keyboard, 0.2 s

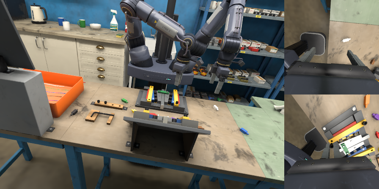R 233 388 781, 0 100 0, -57 0 -82, 12. L 436 385 774, -1 100 0, -14 0 -99, 108. Base. Camera 487, 5 52 85, 100 -10 0

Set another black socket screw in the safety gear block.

R> f2 x12
